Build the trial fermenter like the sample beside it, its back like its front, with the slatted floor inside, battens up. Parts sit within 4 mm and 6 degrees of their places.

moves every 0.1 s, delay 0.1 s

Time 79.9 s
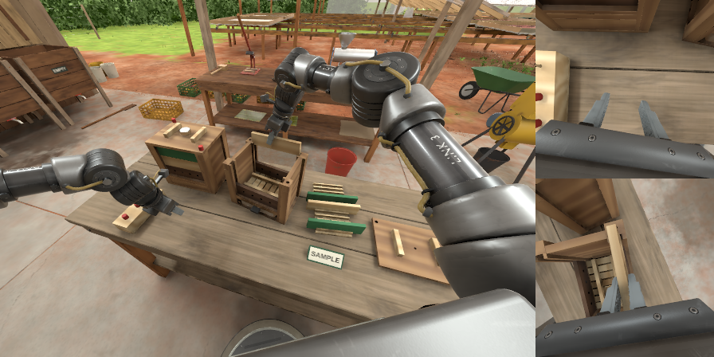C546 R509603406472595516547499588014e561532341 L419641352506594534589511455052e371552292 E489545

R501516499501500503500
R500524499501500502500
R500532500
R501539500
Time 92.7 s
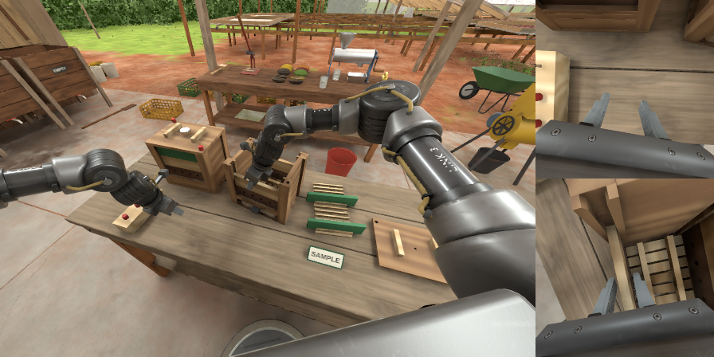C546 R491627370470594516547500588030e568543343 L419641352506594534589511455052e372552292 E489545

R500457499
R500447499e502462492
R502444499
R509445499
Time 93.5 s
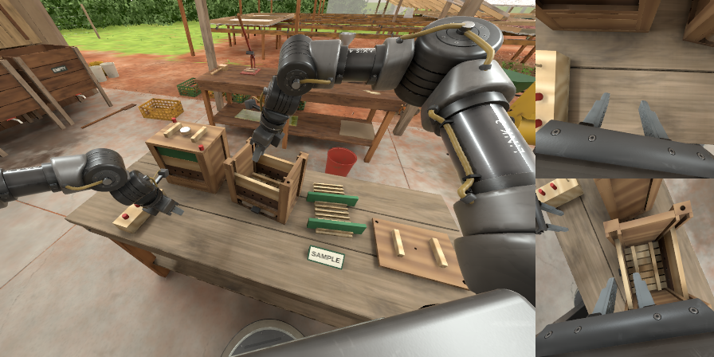C546 R501592369470594516546500589030e577520337 L419641352506594534589511455052e372552292 E489545

R561499498500495500500
R560506498500495500500
R559510499500494500500
R557515500500494499500e547510484
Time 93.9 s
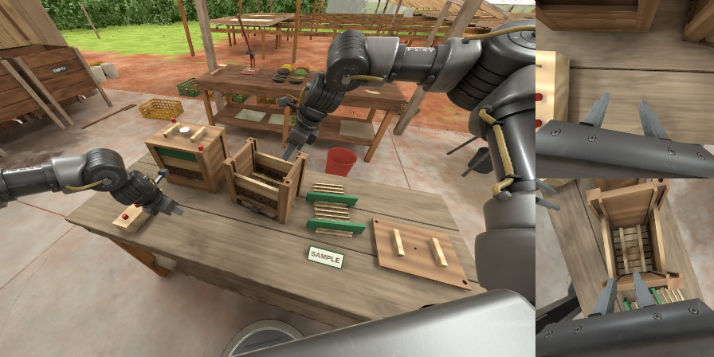C546 R524592368468594514539500592030e599521332 L419641352506594534589511455052e371552292 E489545

R557519501500493499500e543512483
R555522503500493500500e540515483
R555525504499493500500
R553528505500493500500
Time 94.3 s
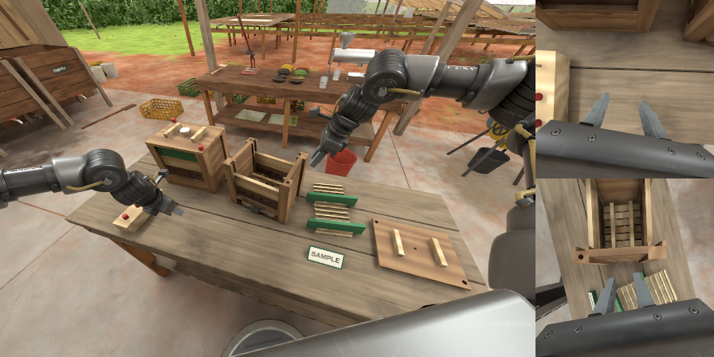C546 R547600369467594511530500595030e617526325 L419641352506594534589511455052e372552292 E489545

R551531506500493500500
R547536506500494500500
R543539507500494500500
R537545508500495499500
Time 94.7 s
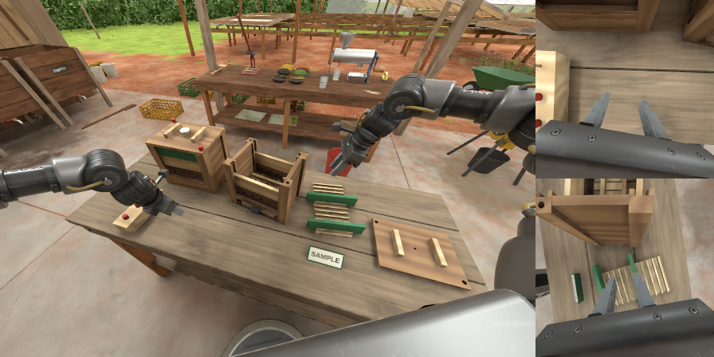C546 R567613371466594508521500598030e628535319 L419641352506594534589511455052e371552292 E489545

R530549508500495499500
R518550507e499522505
R507547505501498500500e494521507
R499536504
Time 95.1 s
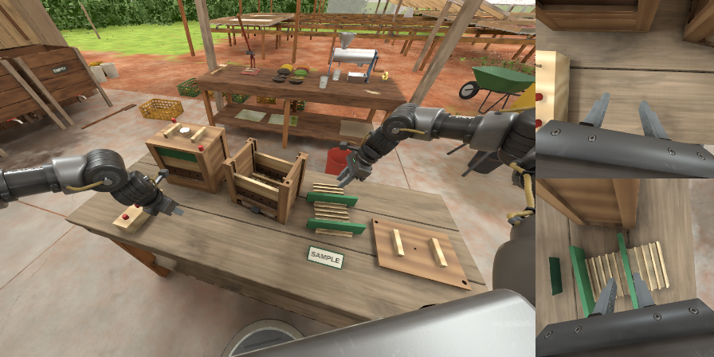C546 R577633374466594505516500599030e630544319 L419641352506594534589511455052e371552292 E489545

R497523502
R497509501
R498503499
hold
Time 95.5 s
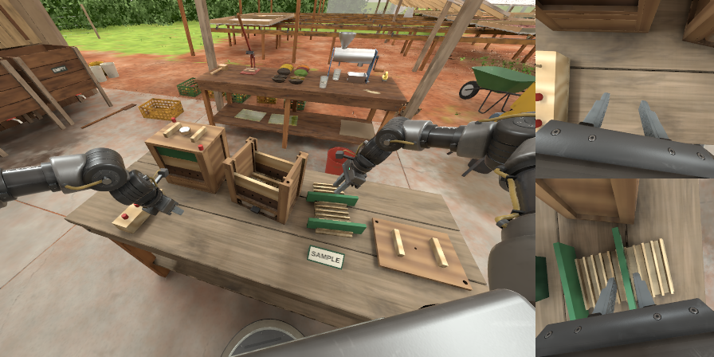C546 R577640375466594506515500599030e629549321 L419641352506594534589511455052e371551292 E489545

hold
hold
R498505500500499500500
R495511500
R492520500
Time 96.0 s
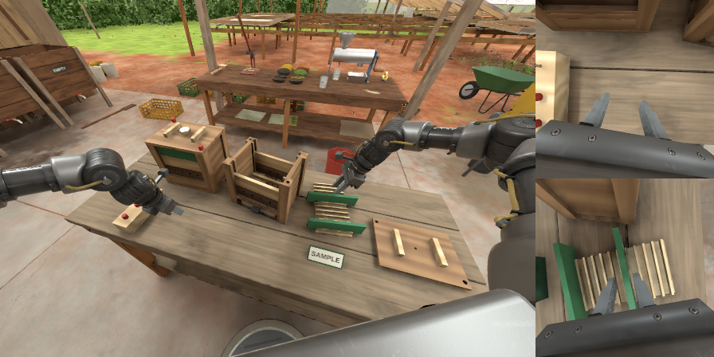C546 R576642374466594506514499599030e629549321 L419641352506594534589511455052e371551292 E489545

R490526501
R490529502
R490527502
R493520501
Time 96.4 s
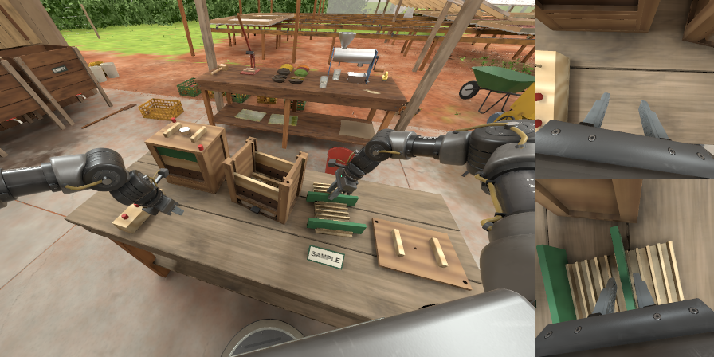C546 R572652375466594505514500599030e625554324 L419641352506594534589511455052e371551292 E489545

R494513500
R498506500
hold
R500500500
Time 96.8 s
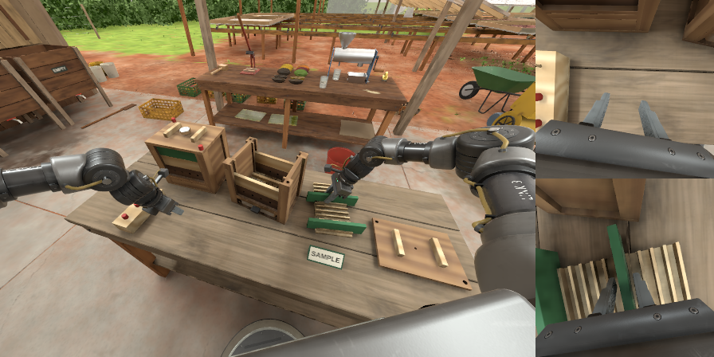C546 R570657375466594505514499599030e622558326 L419641352506594534589511455052e371551292 E489545

R500500500500500500470
hold
hold
hold
hold
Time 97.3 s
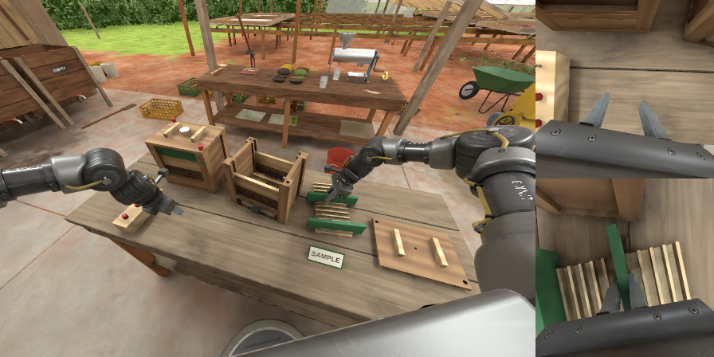C546 R571657375466594505514499599014e622558326 L419641352506594534589511455052e371551292 E489545

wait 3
R500493500
R500486500
R500472500
R500462498
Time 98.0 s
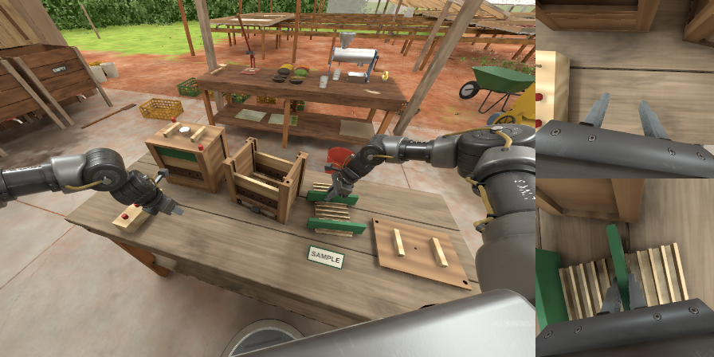C546 R570654375466594506514499599014e623557325 L419641352506594534589511455052e371551292 E489545

R501450499
R502445498500501500500e509467491
R505442499500503500500
R506442497499503499500
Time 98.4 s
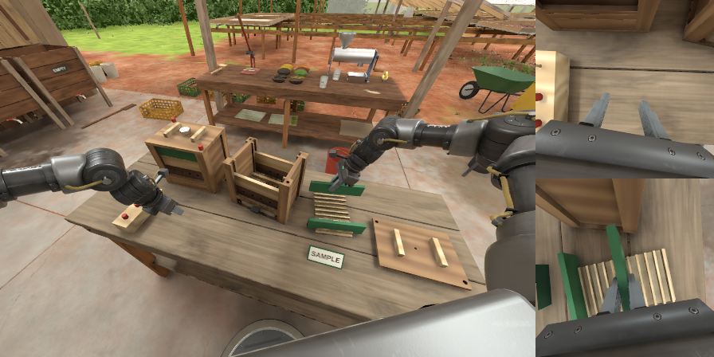C546 R571637375466594506515499599014e627547322 L419641352506594534589511455052e371551292 E489545

R506443498499504499500
R504442499499504499500
R500443501499505499500
R494444503500505498500
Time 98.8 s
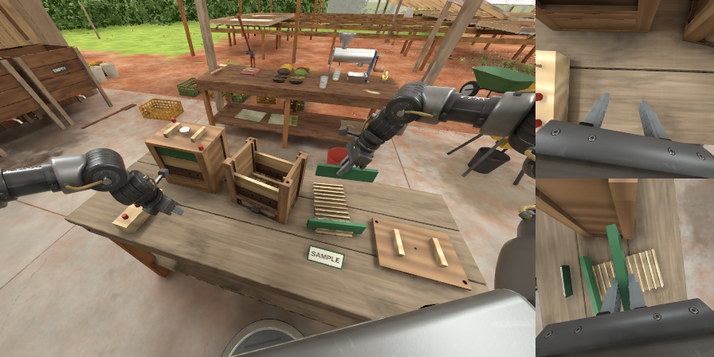C546 R573614374467594507520499598014e629535318 L419641352506594534589511455052e371551292 E489545

R484447508500505498500
R475452512499506498500
R465460517499506499500
R458469520499506499500e458475518
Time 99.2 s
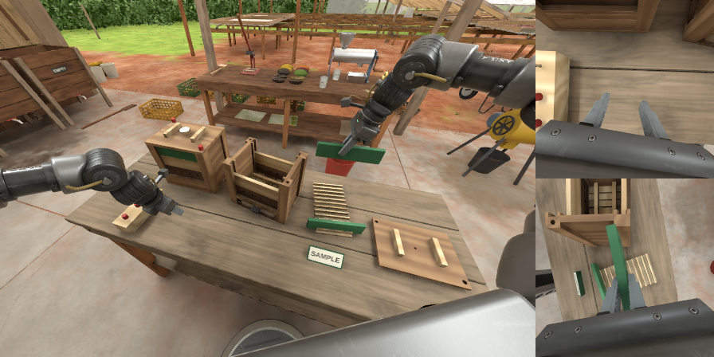C546 R568592377470595509528500596014e623524319 L419641352506594534589511455052e371551292 E489545

R453478522500506498500
R450485523500506498500
R448493523500506499500
R447497524500506499500
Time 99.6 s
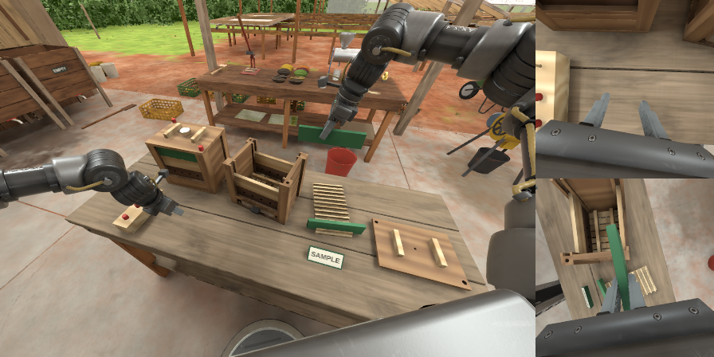C546 R551583386473596511536500593014e605517327 L419641352506594534589511455052e371552292 E489545

R448502524500505499500
R449506524500505499500
R450511523500504499500
R452514522500504499500
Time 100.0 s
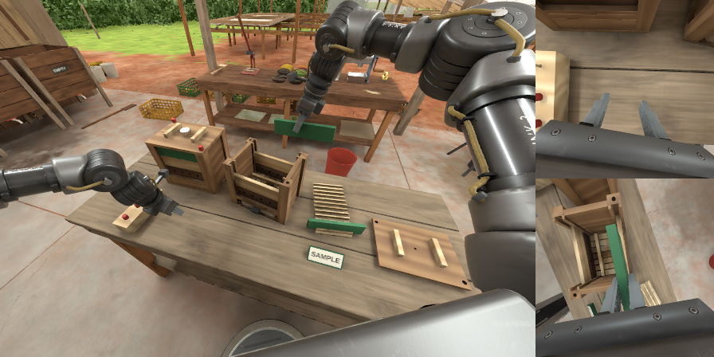C546 R530583396475596512543500591014e581517335 L419641352506594534589511455052e372552292 E489545

R457521520
R466524516501502500500
R480523510
R492517505500501500500
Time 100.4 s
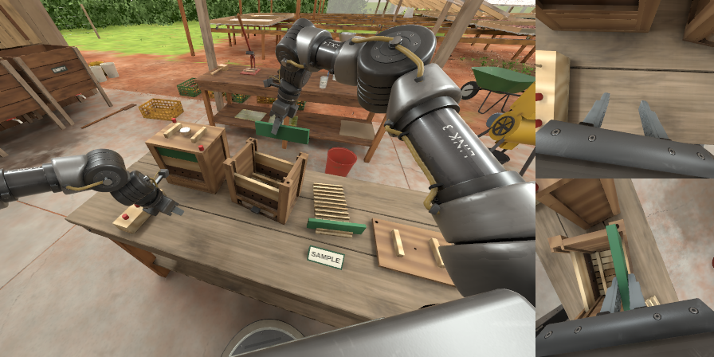C546 R512591404476596512546500589014e556524338 L419641352506594534589511455052e372552292 E489545

R499509502
hold
hold
R500500499
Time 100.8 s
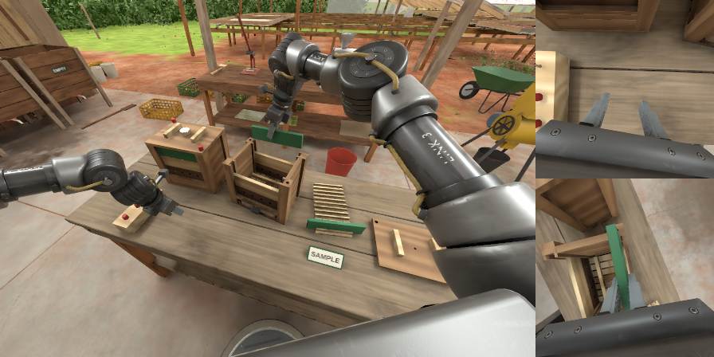C546 R510596405476596512547500588014e552528338 L419641352506594534589511455052e371552292 E489545

hold
hold
hold
hold
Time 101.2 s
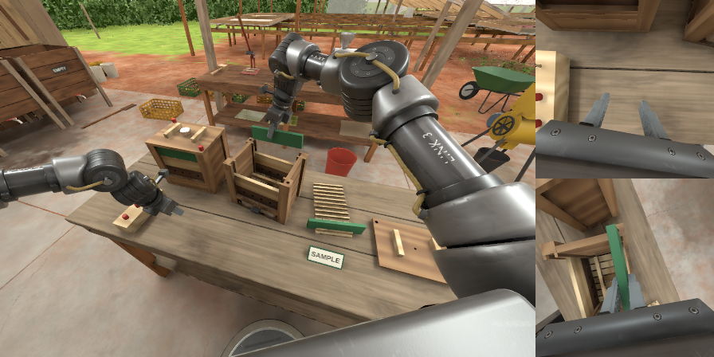C546 R510596405476596512547500588014e552528338 L419641352506594534589511455052e372552292 E489545

R501499499
hold
hold
hold
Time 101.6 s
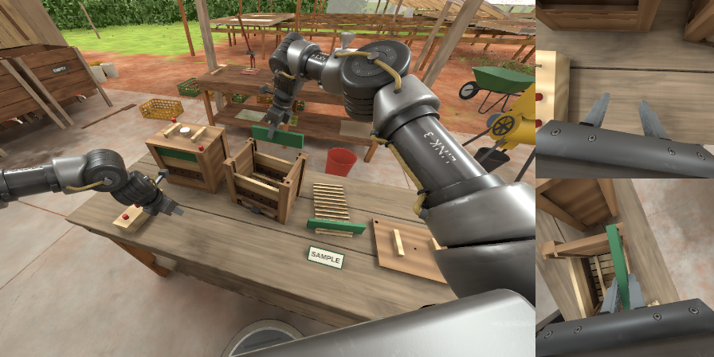C546 R510596405476596512547500588014e553528338 L419641352506594534589511455052e372552292 E489545

R500504500
R499508500
R499511500
R499510501501500500500
R499509501
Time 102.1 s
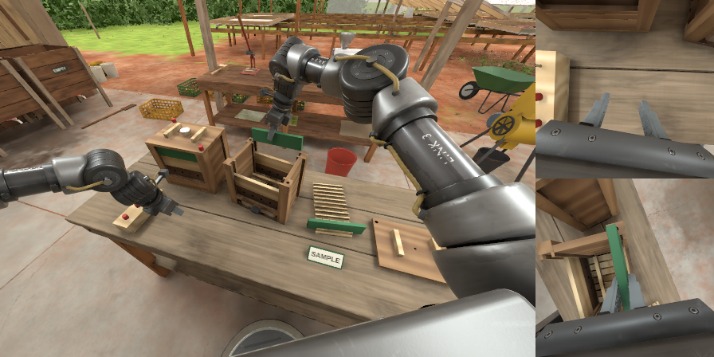C546 R510598405476596512547500588014e553529339 L419641352506594534589511455052e372552292 E489545

R498508501
R499508500501500502500
R500508500502500503500
R501509500502500504500
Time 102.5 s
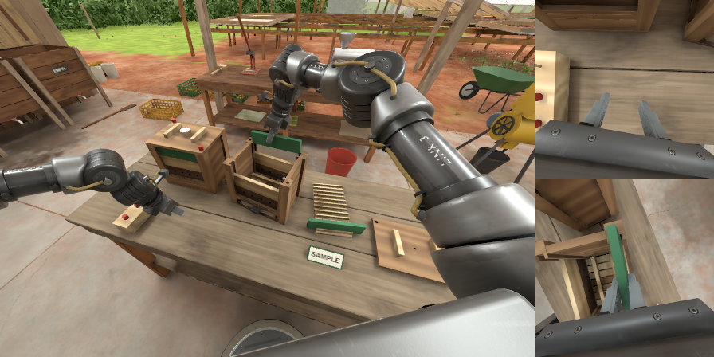C546 R509602406476596513547500588014e554532340 L419641352506594534589511455052e372552292 E489545

R501510499502500504500
R501514499502500504500
R501517499501500503500
R501518499
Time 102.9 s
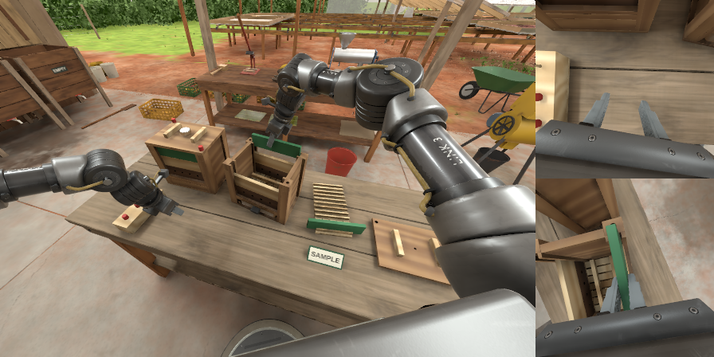C546 R509607406470594516547499588014e563534341 L419641352506594534589511455052e371552292 E489545

R501517499
R500514500
R500510500500500500516
R500506500
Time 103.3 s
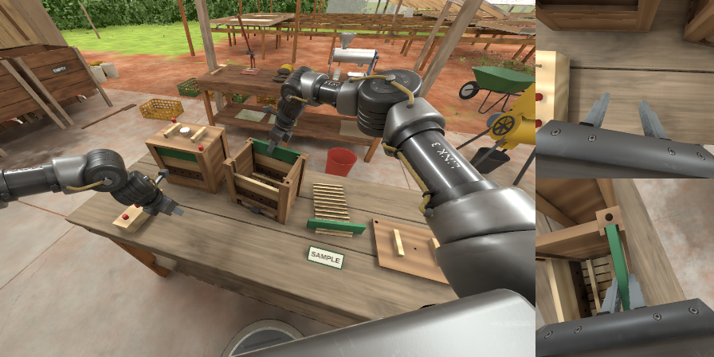C546 R510614405469594517547500588014e565539342 L419641352506594534589511455052e371552292 E489545

hold
hold
R500499499
hold
hold
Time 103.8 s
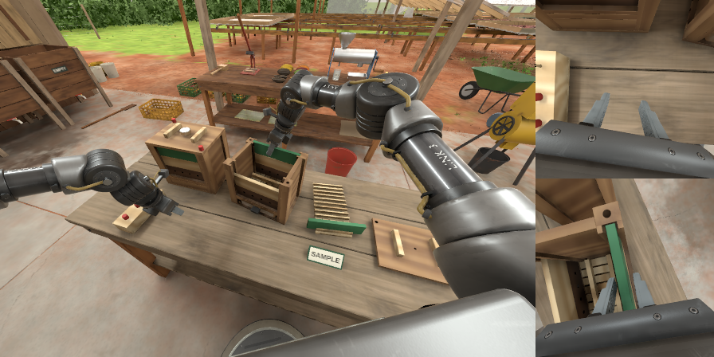C546 R510615406469594516547500588030e565540342 L419641352506594534589511455052e372552292 E489545

hold
R500494500
R500485500
R500471500
R502461498
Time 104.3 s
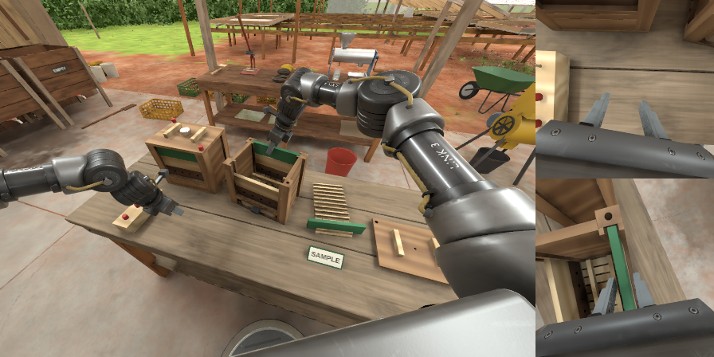C546 R510613405469594517547500588030e565538342 L419641352506594534589511455052e372552292 E489545

R508456493
R517460486
R531470477
R541483470
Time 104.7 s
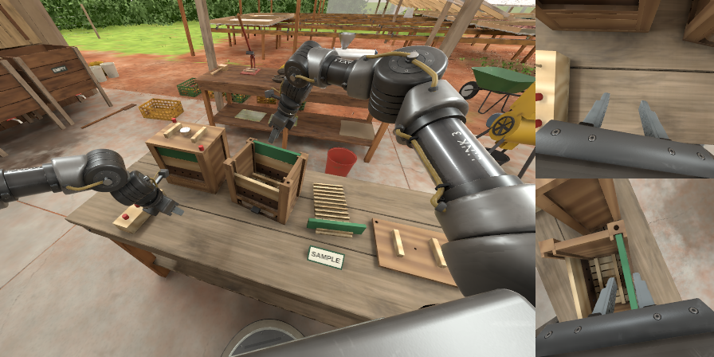C546 R513597403469594517547500588030e570528340 L419641352506594534589511455052e372552292 E489545

R547495465500500500500
R548503464
R547509464
R545513464
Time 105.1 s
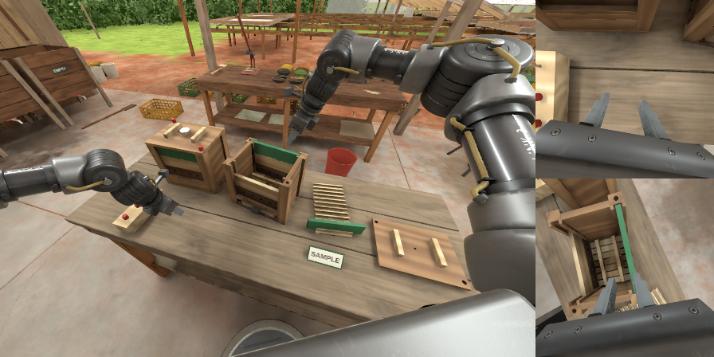C546 R529593390469594517547499588030e594525335 L419641352506594534589511455052e371552292 E489545

R543517463499499500500
R542520462499498500500
R540523461499496500500
R538525461499494499500
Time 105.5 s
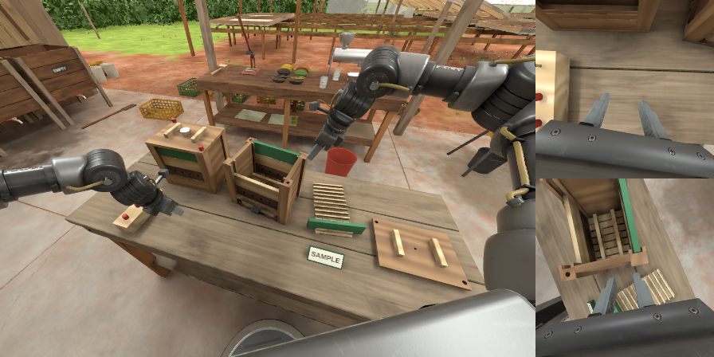C546 R547599375469594517546499589030e617530326 L419641352506594534589511455052e372552292 E489545

R535527462499491499500e536514475
R533530461499489498500
R531534462499489498500
R528538462499488498500
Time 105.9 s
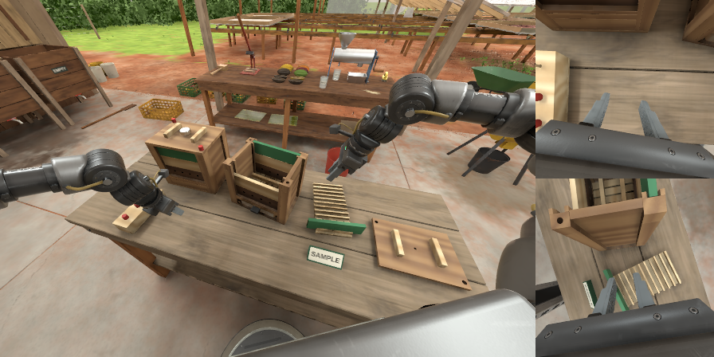C546 R561609360469594513536499593030e632536316 L419641352506594534589511455052e371552292 E489545

R524542465499489499500
R519545469499490499500
R511547476499492498500
R503544484500493499500
